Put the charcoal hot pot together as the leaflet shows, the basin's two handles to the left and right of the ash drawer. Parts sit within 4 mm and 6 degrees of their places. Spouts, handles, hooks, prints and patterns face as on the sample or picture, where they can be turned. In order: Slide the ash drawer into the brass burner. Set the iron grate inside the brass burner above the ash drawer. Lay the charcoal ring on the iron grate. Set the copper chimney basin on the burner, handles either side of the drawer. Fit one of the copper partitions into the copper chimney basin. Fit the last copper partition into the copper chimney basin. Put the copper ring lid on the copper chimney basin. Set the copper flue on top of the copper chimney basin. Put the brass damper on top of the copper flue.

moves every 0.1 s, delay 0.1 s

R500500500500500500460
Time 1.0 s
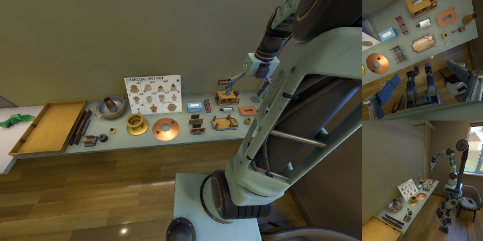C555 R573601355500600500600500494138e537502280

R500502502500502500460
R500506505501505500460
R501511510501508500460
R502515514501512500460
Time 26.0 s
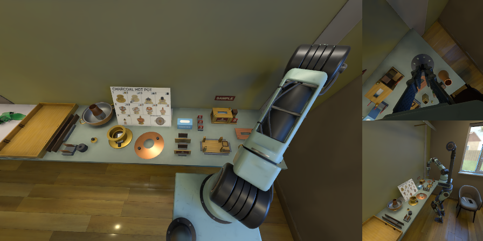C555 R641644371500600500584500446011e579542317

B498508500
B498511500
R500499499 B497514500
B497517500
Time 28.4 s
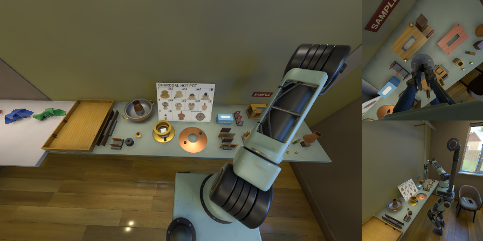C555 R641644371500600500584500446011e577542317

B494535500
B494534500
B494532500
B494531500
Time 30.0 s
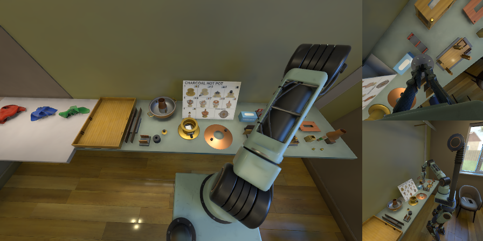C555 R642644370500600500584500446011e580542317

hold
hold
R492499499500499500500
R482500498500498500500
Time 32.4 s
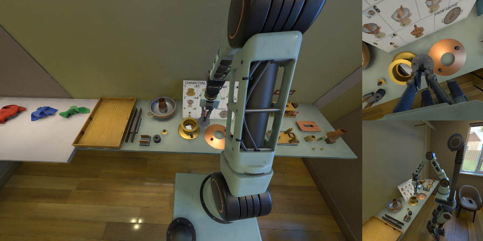C555 R533651359500600500599500483011e530513304

R456502495500496500500
R465502496500496501500
R477503498500497501500
R487504499
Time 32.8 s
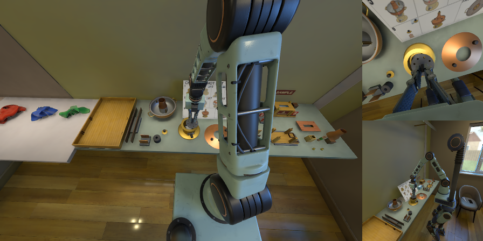C555 R515653357500600500599500490011e521514303

R495502499
R499500500
hold
R500499500
R500500500
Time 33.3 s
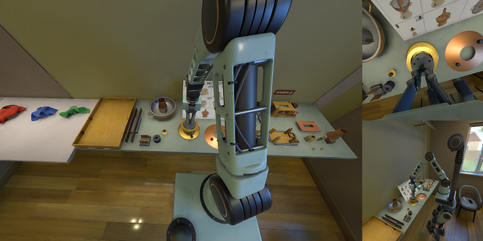C555 R513654357500600500600500490011e520514303

R500504502
R501509505
R501513504
R500515502
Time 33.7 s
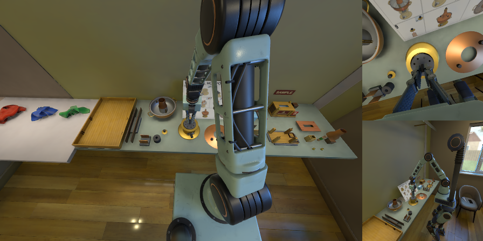C555 R514657359500600500600500490011e520516305

R500517500
R500517500
R500514500
R500509500
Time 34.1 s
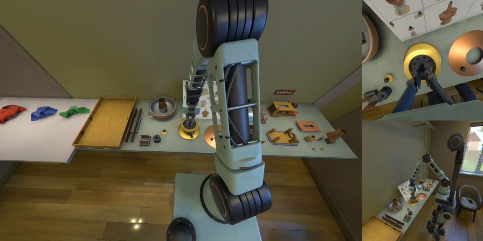C555 R514664359500600500600500490011e519520311

hold
R500502500
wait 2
R500502500500500499521
hold
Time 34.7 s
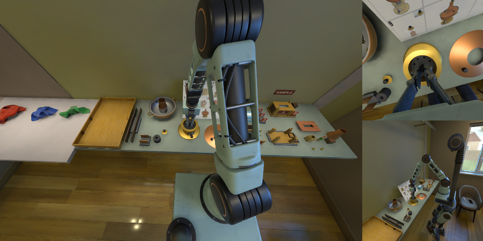C555 R513665359500600500600500490011e519521312

hold
hold
R500500499
hold
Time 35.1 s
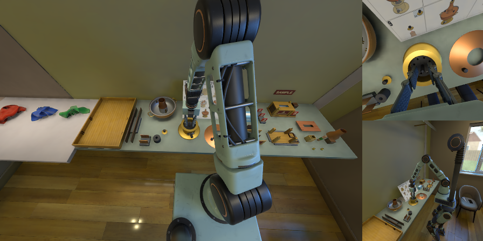C555 R514666359501600500599499490032e518521312

R500496500
R500488500
R499481500500501500540
R497478499500502500540
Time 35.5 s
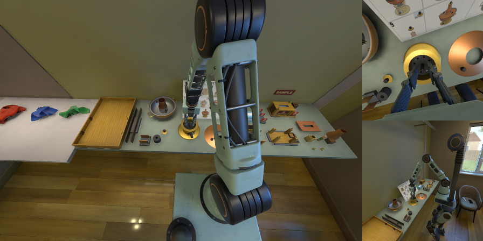C555 R514663359501600500599499490032e518520311

R492479497499504500540
R485483494499507500537
R480490493500510500500
R476496491500512500500
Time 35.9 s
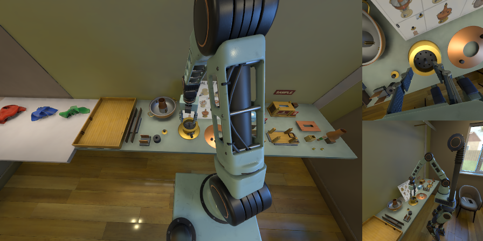C555 R509654357501600500598499482071e517515304

R474501490500514500500
R470505489500516500500
R468507488500517501500
R467508488500517501500
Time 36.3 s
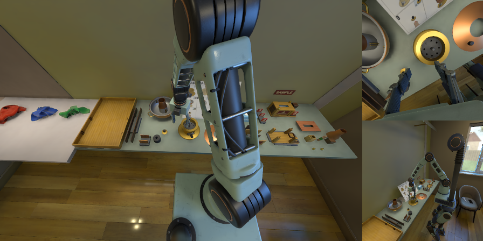C555 R496655353501600500592499460075e510515301

R466508487500517500500e474506493
R465509487500517500500e472507492
R466509487500518500500e475508492
R467509488500518501500e477508491
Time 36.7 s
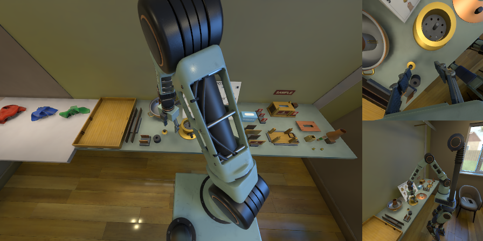C555 R480659346501600500576499435076e496519297

R467508487500517501500e477508491
R467508488500517500500e478508491
R470508489500516500500e480509491
R475507490500513501500
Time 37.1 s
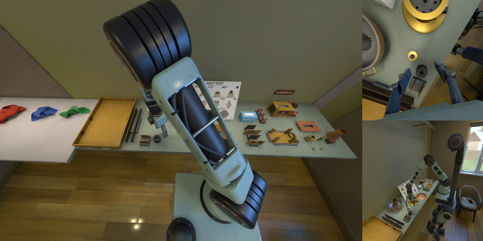C555 R467663342501600500559499419075e488521294

R480504493500510501500
R487503495500507500500
R493502497
hold
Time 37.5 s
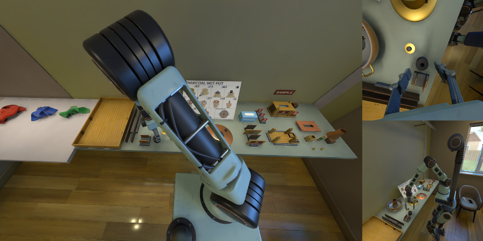C555 R460665339500600500547499412076e482524291

R500500500500500501500
R500500500
hold
R499504500
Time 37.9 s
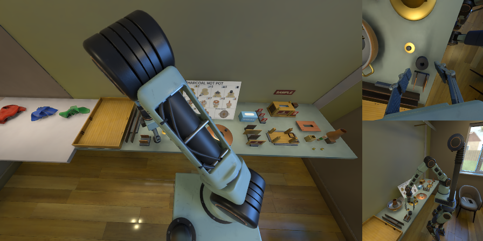C555 R459665339500600500547500412076e482524291

R498512501
R498519502
R499523501
R500521500
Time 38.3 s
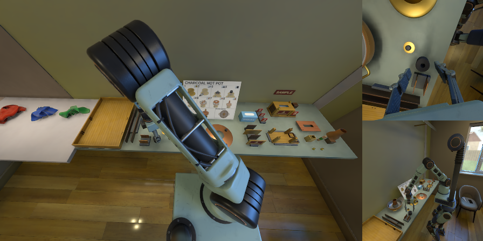C555 R459671339500600500547500412076e480527293

R500517500
R500510500
R500504500
hold
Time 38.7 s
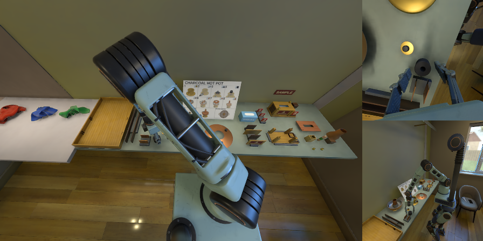C555 R459677339500600500547500412076e478532297

hold
hold
R500500500500500500466
hold
hold
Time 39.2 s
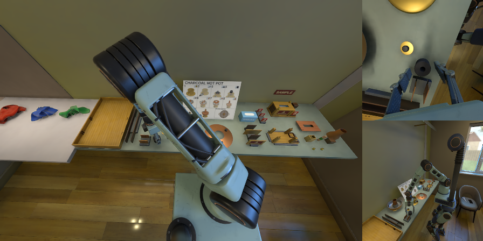C555 R459677339500600500547500412070e478532297

hold
hold
hold
R500495500
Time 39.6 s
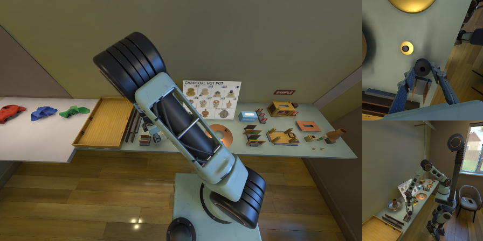C555 R459677339500600500547500412047e478532297

R500488500
R502481501
R505476502500498500500
R513477504500494499500
